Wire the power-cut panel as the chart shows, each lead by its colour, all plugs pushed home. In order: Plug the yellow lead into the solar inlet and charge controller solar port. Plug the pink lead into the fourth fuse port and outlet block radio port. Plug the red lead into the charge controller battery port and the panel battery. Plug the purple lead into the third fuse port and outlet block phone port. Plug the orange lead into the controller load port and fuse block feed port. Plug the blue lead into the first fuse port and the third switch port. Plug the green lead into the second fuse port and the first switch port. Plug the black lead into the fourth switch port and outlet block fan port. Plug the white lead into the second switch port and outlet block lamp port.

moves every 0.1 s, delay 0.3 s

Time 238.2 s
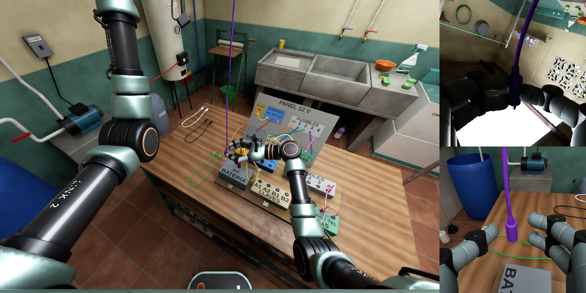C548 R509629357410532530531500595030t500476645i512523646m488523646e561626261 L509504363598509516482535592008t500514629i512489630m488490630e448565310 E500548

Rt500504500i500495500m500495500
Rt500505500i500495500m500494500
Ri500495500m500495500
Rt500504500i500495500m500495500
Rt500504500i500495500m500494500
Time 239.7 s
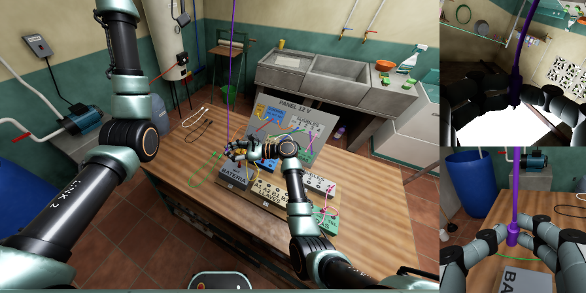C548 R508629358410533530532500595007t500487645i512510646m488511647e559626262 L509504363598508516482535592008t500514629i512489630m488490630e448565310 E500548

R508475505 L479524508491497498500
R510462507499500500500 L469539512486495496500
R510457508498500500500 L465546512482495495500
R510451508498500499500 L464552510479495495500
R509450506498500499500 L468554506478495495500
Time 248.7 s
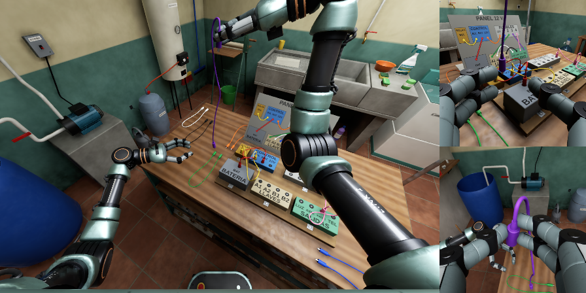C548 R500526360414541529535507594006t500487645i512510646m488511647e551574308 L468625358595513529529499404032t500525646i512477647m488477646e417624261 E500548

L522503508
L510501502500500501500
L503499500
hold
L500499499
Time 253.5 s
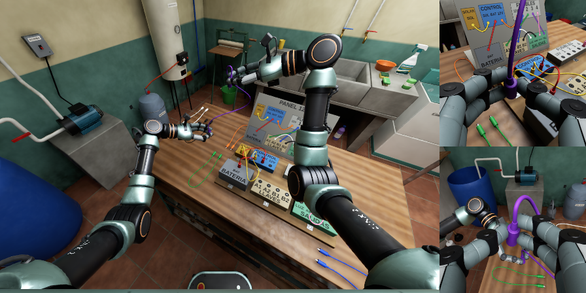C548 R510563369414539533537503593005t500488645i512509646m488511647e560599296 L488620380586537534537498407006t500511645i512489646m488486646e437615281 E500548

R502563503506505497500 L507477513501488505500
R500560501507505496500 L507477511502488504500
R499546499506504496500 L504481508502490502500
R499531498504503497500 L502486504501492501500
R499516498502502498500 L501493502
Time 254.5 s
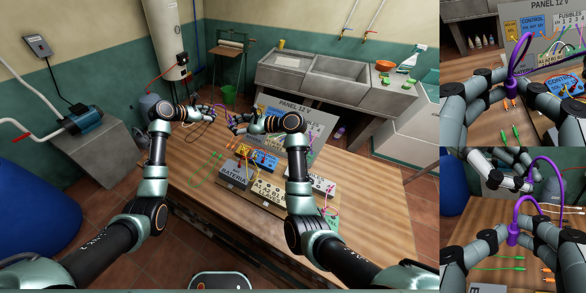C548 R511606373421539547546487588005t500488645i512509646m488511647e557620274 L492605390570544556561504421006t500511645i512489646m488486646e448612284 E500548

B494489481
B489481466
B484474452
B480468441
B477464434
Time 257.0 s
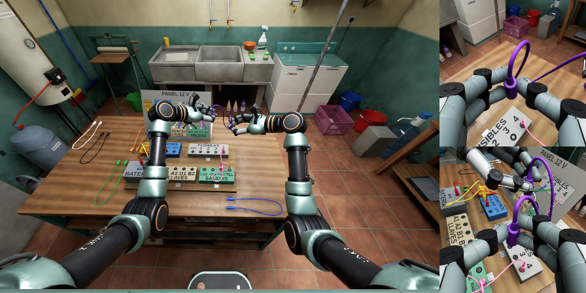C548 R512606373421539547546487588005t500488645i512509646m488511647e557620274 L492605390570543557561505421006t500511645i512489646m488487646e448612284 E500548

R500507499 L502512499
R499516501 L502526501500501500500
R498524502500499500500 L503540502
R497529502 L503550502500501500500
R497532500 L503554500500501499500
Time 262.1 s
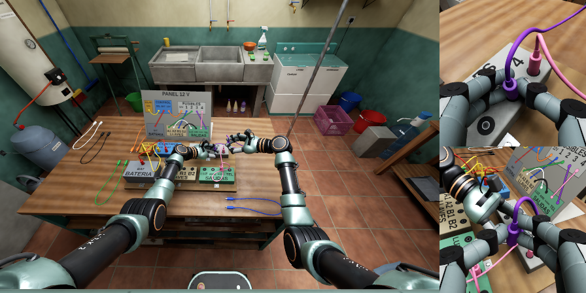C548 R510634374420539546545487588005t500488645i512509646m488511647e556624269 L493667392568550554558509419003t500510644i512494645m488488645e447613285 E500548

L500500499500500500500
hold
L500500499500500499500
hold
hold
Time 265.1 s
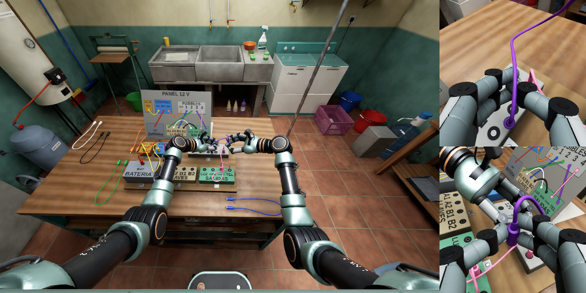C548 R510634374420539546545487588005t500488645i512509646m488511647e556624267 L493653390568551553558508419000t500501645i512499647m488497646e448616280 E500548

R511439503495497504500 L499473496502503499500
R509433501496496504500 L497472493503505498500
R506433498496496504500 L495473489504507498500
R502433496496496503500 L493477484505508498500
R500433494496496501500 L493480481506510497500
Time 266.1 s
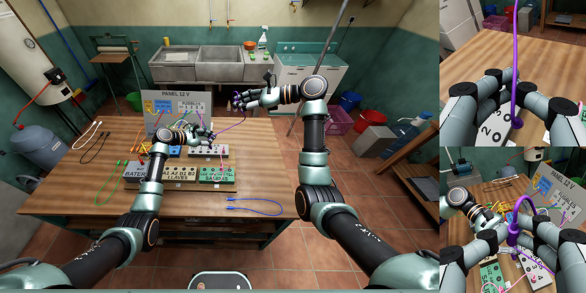C548 R515577373413537532535503593005t500488645i512509646m488511647e565606290 L490633380580541543540517410000t500501645i512499647m488497646e442619276 E500548

R481438483 L491490476511511495500
R478440482499500499500 L491490477511510495500
R478444481500500499500 L491491478511509495500
R480454483 L493493482509508495500
R486469487 L495495487506505497500
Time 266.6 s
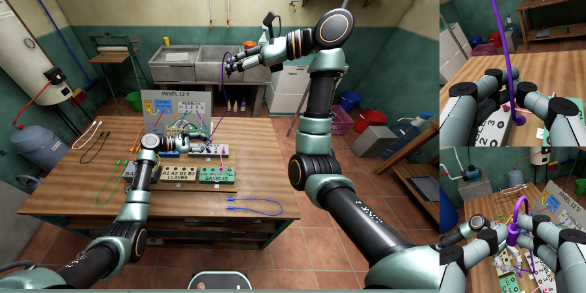C548 R507543366413539529534506594005t500488645i512509646m488511647e559588303 L486627368591527532523532408000t500501645i512499647m488497646e434622271 E500548

R493483493500500500500 L498497493504503498500
L500498497
hold
hold
R501499498
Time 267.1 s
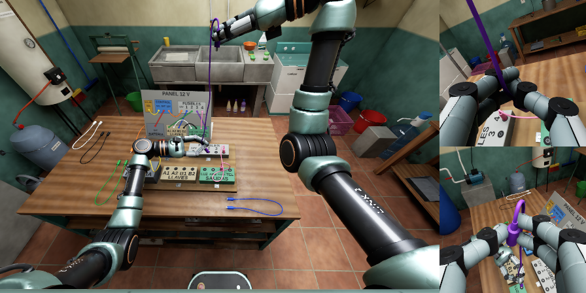C548 R499526360413541529534506594005t500488645i512509646m488511647e551574308 L483624361595517525516542411000t500501645i512499647m488497646e430624267 E500548

hold
R500499497 L500499498
R501499497 L500500498
hold
hold
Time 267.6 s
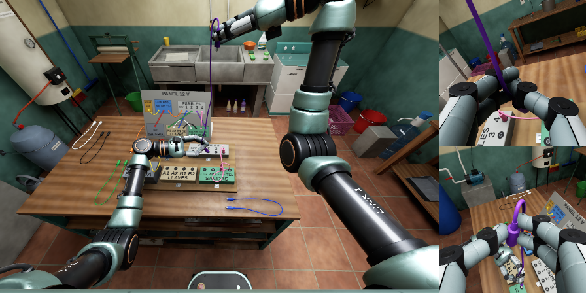C548 R499526360413540529534506594005t500488645i512509646m488511647e550574308 L483624361595517525516542411000t500501645i512499647m488497646e429624267 E500548

hold
R500499498 Lt500485491i500513493m500511494
Lt500499496i500500497m500500498
Lt500516500i500485499m500485500
Lt500519501i500482500m500479501
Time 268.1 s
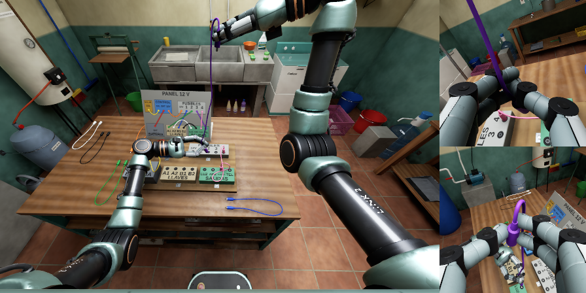C548 R499526360413540529534506594005t500488645i512509646m488511647e550574308 L483625361595517525516542411000t500501645i512499647m488497646e429624267 E500548

Lt500521502i500481501
Li500487501
hold
hold
hold
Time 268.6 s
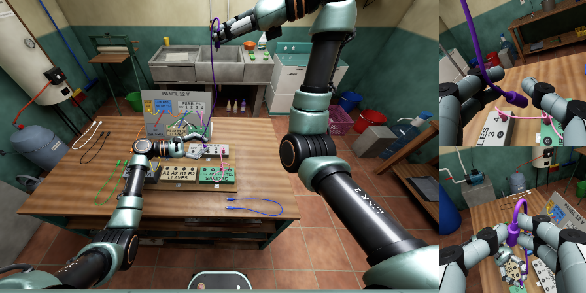C548 R499526360413540529534506594005t500488645i512509646m488511647e550574308 L483625361595517525516542411027t500522646i512480646m488478647e429624267 E500548

Li500499500
hold
hold
hold
hold
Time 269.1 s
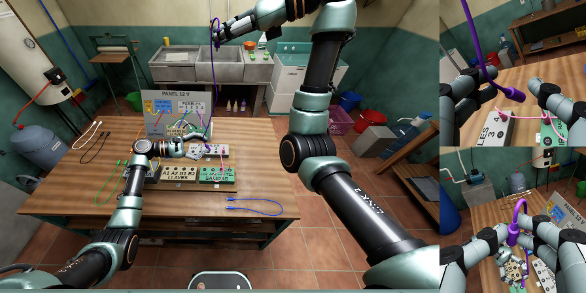C548 R499526360413540529534506594005t500488645i512509646m488511647e550574308 L483625361595517525516542411032t500525646i512476647m488476647e429624267 E500548

hold
hold
L497499497498499499500
L488500494494498496500
L478500491490497493500
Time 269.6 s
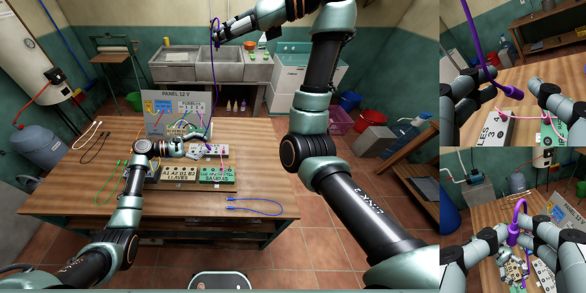C548 R499526360413540529534506594005t500488645i512509646m488511647e550574308 L483625361595517525516542411032t500525646i512476647m488476647e429624267 E500548

L469500488486496491500
L465498487484496490500
L464498485483496489500
L469496486486496489500
L477496490489497492500
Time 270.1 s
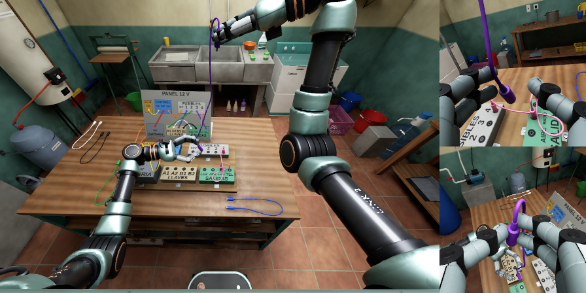C548 R499526360413540529534506594005t500488645i512509646m488511647e550574308 L471625357595511528525520405032t500525646i512476647m488476647e419624261 E500548

L485497493493499495500
L495498496497500497500
hold
hold
hold
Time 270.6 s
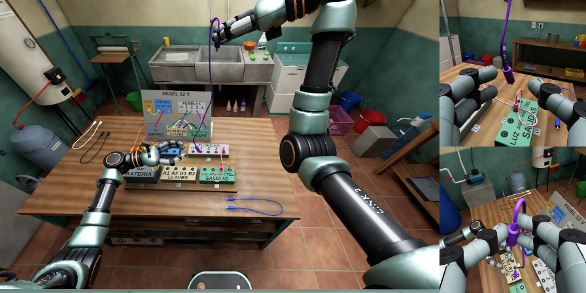C548 R499526360413540529534506594005t500488645i512509646m488511647e551574308 L459623353595504530531500405032t500525646i512476647m488476647e409623255 E500548

hold
hold
hold
hold
hold
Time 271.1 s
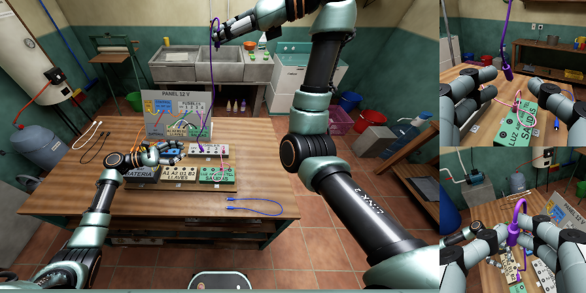C548 R499526360413540529534506594005t500488645i512509646m488511647e551574308 L460623353595503530530499405032t500525646i512476647m488476647e409623255 E500548

hold
hold
hold
hold
hold
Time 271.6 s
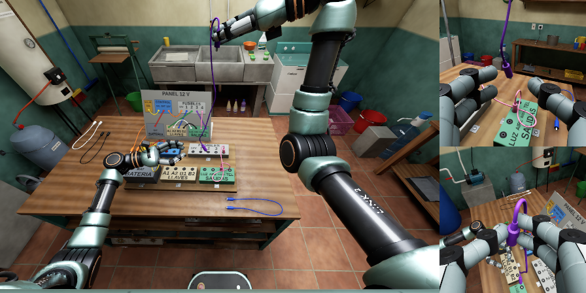C548 R499526360413540529534506594005t500488645i512509646m488511647e551574308 L460623353595504530530500405032t500525646i512476647m488476647e409623255 E500548

hold
hold
hold
hold
hold
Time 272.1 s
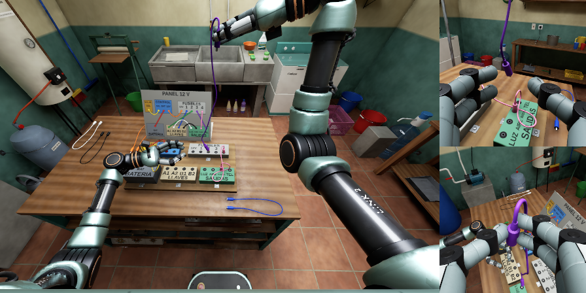C548 R499526360413540529534506594005t500488645i512509646m488511647e551574308 L460623353595503530530500405032t500525646i512476647m488476647e409623255 E500548

hold
hold
hold
hold
hold
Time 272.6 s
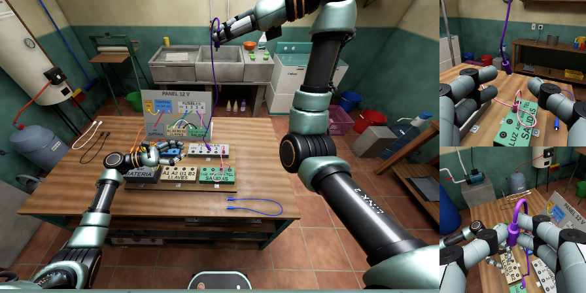C548 R499526360413540529534506594005t500488645i512509646m488511647e551574308 L460623353595504530530500405032t500525646i512476647m488476647e409623255 E500548

hold
hold
hold
L511504507493499498500
L522510514485499495500
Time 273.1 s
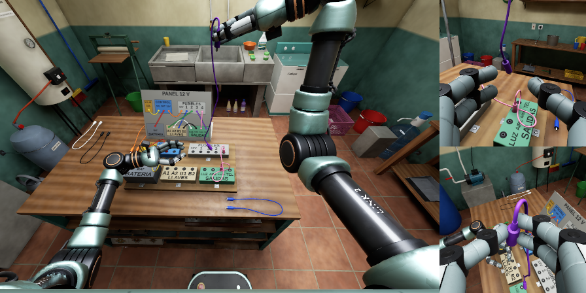C548 R499526360413540529534506594005t500488645i512509646m488511647e551574308 L460623353595504530530500405032t500525646i512476647m488476647e409623255 E500548

L537512520480500493500
L546511521480500493500
L542507516486500495500
L529502508493500498500
L514499502
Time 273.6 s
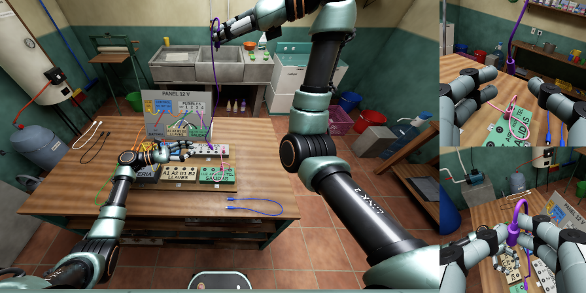C548 R499526360413540529534506594005t500488645i512509646m488511647e551574308 L474628361595502530529473408032t500525646i512476647m488476647e423624263 E500548

hold
L500499499
hold
hold
hold
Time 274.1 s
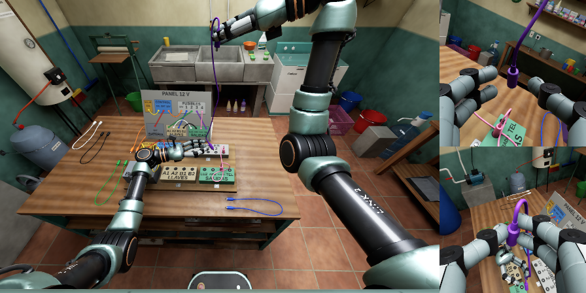C548 R499526359413540529534506594005t500488645i512509646m488511647e550574308 L481629363595503530529466410032t500525646i512476647m488476647e429624266 E500548

hold
hold
hold
hold
hold
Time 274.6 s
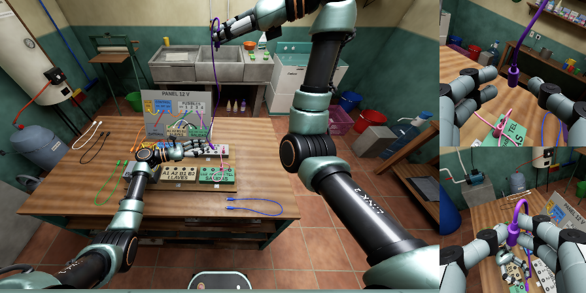C548 R499526360413540529534506594005t500488645i512509646m488511647e550574308 L481629363595503530529466410032t500525646i512476647m488476647e429624266 E500548

hold
hold
hold
L513500504501499499500t500499500i500501500m500501500
L524501508502499497500t500496499i500503499m500504499
L520500506t500496500i500503500m500504500
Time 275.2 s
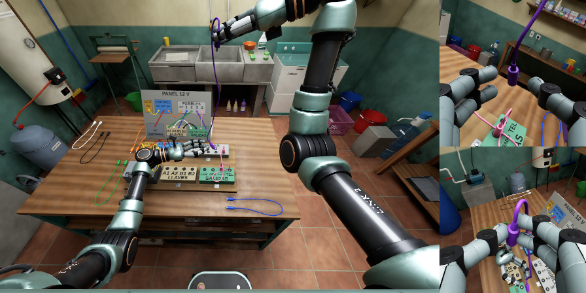C548 R499526360413540529534506594005t500488645i512509646m488511647e550574308 L481629363595503530529466410032t500525646i512476647m488476647e429624266 E500548

Lt500495500i500505500m500505500
Lt500496500m500505500
Lt500495500i500505500m500505500
Lt500495500i500505500m500505500
Lt500496500i500505500m500505500
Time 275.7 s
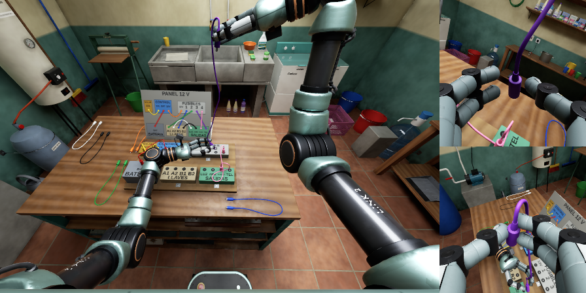C548 R499526360413540529534506594005t500488645i512509646m488511647e550574308 L488630366595500531529467410024t500520645i512480647m488480647e434623268 E500548

Lt500495500i500505500m500505500
Lt500495500i500505500m500505500
Li500505500m500505500
Lt500495500i500505500m500505500
Lt500501500i500505500m500505500
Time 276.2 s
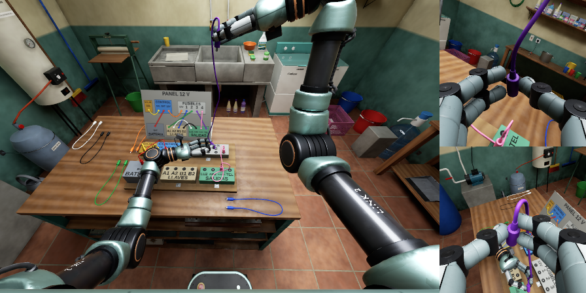C548 R499526360413540529534506594005t500488645i512509646m488511647e550574308 L488630366595500531529467410012t500515645i512486647m488486647e434624268 E500548

Li500505500m500505500
Li500505500m500504500
Lt500495498i500502498m500502498
Lt500489496i500504497m500504497
Lt500487495i500506496m500506496
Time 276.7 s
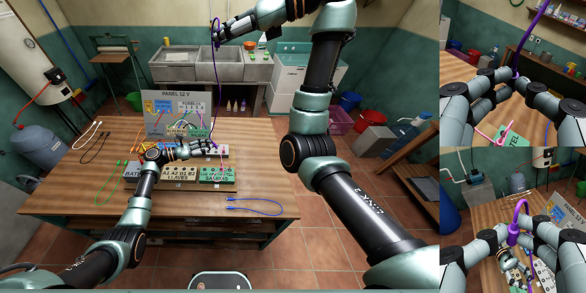C548 R499526360413540529534506594005t500488645i512509646m488511647e550574308 L488630366595500531529467410002t500511645i512492647m488493647e434624268 E500548

Li500505498
hold
Li500503499
Lt500499499i500499499m500500499
Lt500510501i500489501m500490501
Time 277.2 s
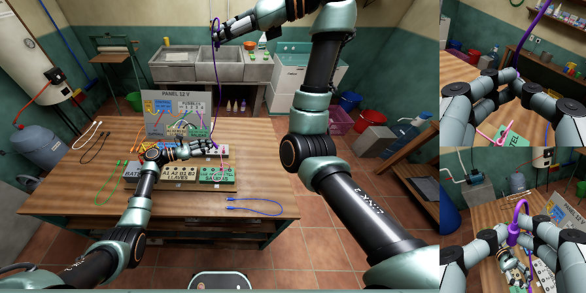C548 R499526360413540529534506594005t500488645i512509646m488511647e550574308 L488630366595500531529467410000t500504643i512496644m488497645e434624268 E500548

Lt500519502i500482502m500481502
Lt500519502i500482502m500481502
hold
hold
hold
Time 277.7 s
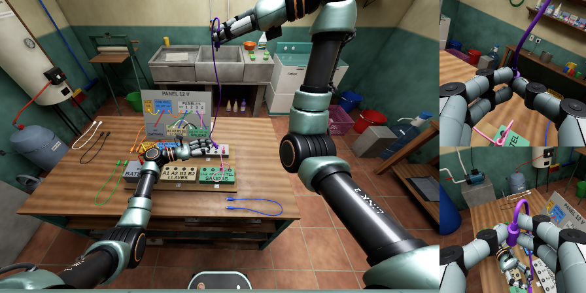C548 R499526360413540529534506594005t500488645i512509646m488511647e550574308 L488630366595500531529467410006t500512644i512489645m488490645e434624268 E500548

hold
hold
hold
L491499496501499500500
L478499492501499501500
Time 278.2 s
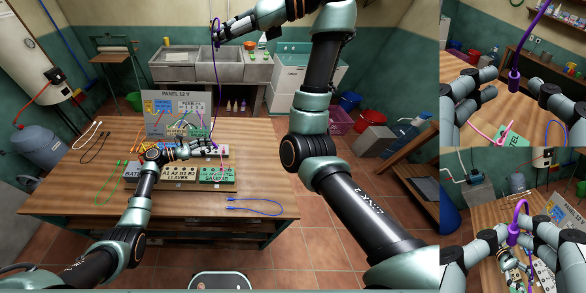C548 R499526360413540529534506594005t500488645i512509646m488511647e550574308 L488630366595500531529467410031t500525645i512477646m488476647e434624268 E500548

L465497487504499502500
L458494484508500503500
L455490480513500506500
L458486477516500508500
L468486478515501507500
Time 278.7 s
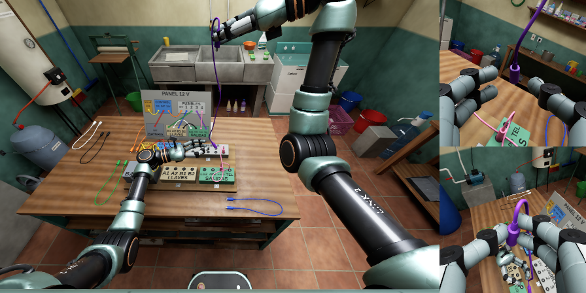C548 R499526360413540529534506594005t500488645i512509646m488511647e550574308 L479629363595500532530470410031t500525645i512476646m488476647e428624265 E500548

L480488483512502505500
L490492490508501503500
hold
L501499499
hold
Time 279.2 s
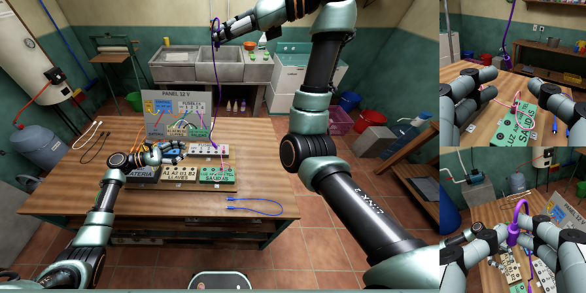C548 R499526360413540529534506594005t500488645i512509646m488511647e551574308 L460623353595504531531498405031t500525645i512476646m488476647e410623255 E500548

hold
hold
hold
hold
hold
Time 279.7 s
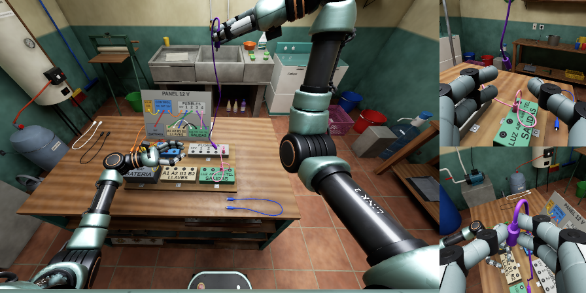C548 R499526360413540529534506594005t500488645i512509646m488511647e551574308 L460623353595504531531499405031t500525645i512476646m488476647e409623254 E500548

hold
hold
hold
hold
hold
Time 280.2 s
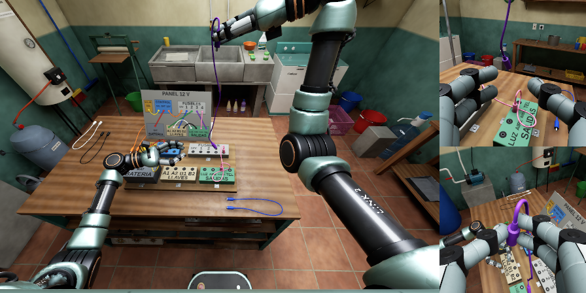C548 R499526360413540529534506594005t500488645i512509646m488511647e551574308 L460623353595504531531499405031t500525645i512476646m488476647e409623255 E500548

hold
hold
hold
hold
hold
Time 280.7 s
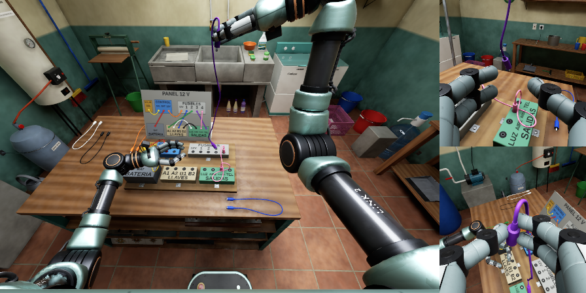C548 R499526360413540529534506594005t500488645i512509646m488511647e551574308 L460623353595504531531499405031t500525645i512476646m488476647e409623255 E500548

L509504506495500497500
L519509513490499494500
L530511518486499493500
L538512519484499492500
L544510518485500493500
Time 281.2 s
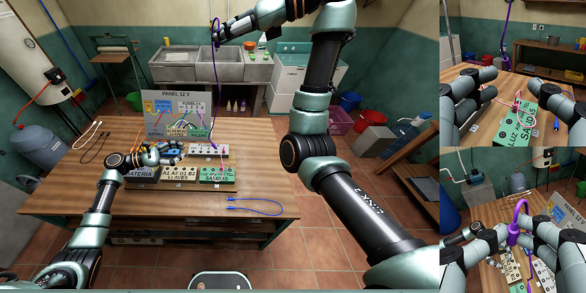C548 R499526360413540529534506594005t500488645i512509646m488511647e551574308 L462625355595502531531493405031t500525645i512476646m488476647e414624258 E500548

L543507515488501495500
L535502511492501497500
L523500505
L512499502499499500500
hold
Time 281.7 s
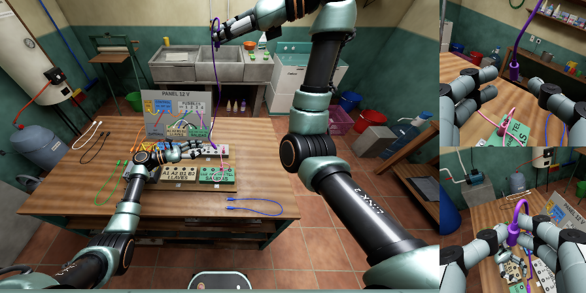C548 R499526360413540529534506594005t500488645i512509646m488511647e550574308 L480630363595498531529468410031t500525645i512476646m488476647e429624265 E500548

L500499499500500500500
L500499498
hold
hold
hold
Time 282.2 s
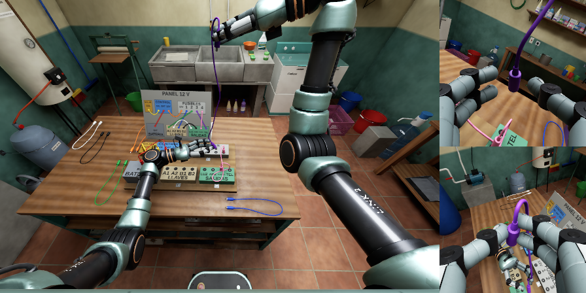C548 R499526360413540529534506594005t500488645i512509646m488511647e550574308 L487630366595498531529464411031t500525645i512476646m488476647e433624267 E500548

hold
hold
hold
hold
hold
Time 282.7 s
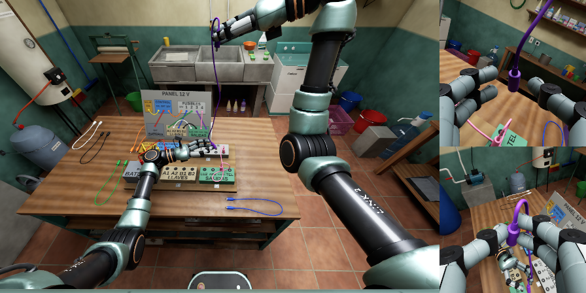C548 R499526360413540529534506594005t500488645i512509646m488511647e550574308 L487630365595498531529465411031t500525645i512476646m488476647e433624267 E500548

L507498501501500500500
L513498503502500501500t500497499i500503499m500503499
L511498502502500501500t500498500i500503500m500503500
L505499500501500500500t500496500i500504500m500505500
Lt500497501i500504501
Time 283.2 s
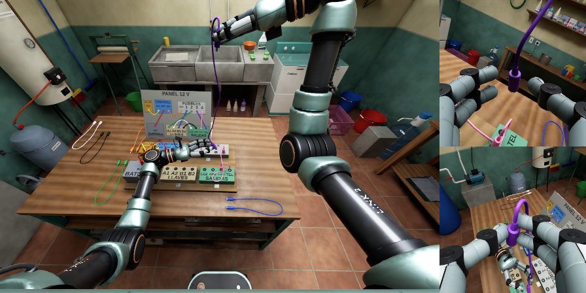C548 R499526360413540529534506594005t500488645i512509646m488511647e551574308 L489630366595498531529465411031t500525645i512476646m488476647e435624268 E500548

Lt500497501i500504500m500504500
Lt500496500i500505500m500505500
Lt500495500i500505500
Lt500495500i500505500m500505500
Lt500496500i500505500m500505500
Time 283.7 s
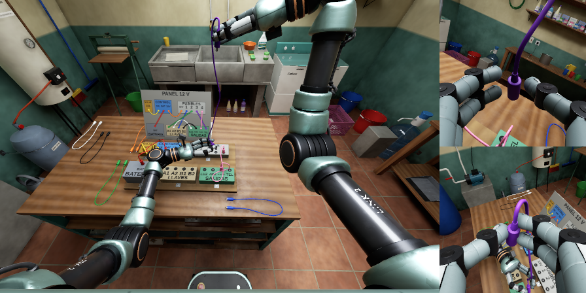C548 R499526360413540529534506594005t500488645i512509646m488511647e550574308 L491630366595498531529467410022t500521645i512481647m488481646e436623269 E500548

Lt500496500i500505500m500505500
Lt500495500i500505500m500505500
Lt500499500i500501500m500501500
Lt500495498i500503498m500504498
Lt500491496i500506497m500507497
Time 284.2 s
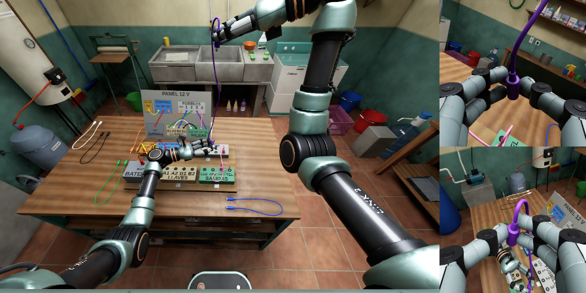C548 R499526360413540529534506594005t500488645i512509646m488511647e550574308 L491630366595498531529467410011t500515646i512487647m488487647e436623269 E500548

Lt500489495i500508496m500509496
hold
Lt500489496i500508497
Lt500490496m500509497
hold
